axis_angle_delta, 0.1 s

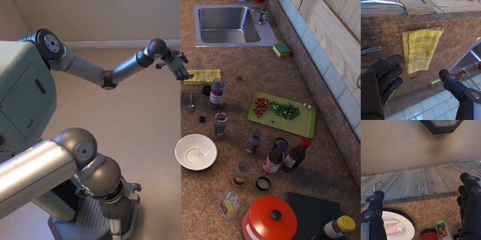R 469 -273 172, 0 0 -100, 0 100 0, 126, tips 0 -75 145, 23 74 147, 0 74 147, -23 74 147. L 592 439 103, 47 43 -77, -13 90 42, 63, tips 0 41 145, 23 -40 146, 0 -40 147, -23 -40 147. Camera 651 -460 828, -7 62 -78, 100 8 -2

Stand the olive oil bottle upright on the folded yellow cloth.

right position: 0.0 0.0 0.0
left position: 3.4 -2.3 4.0; rotation: 0.29 -0.92 -0.27 9.3; gripper: 6.4; thumb: 0.0 0.0 0.0; middle: 0.0 0.0 0.0; ring: 0.0 0.0 0.0
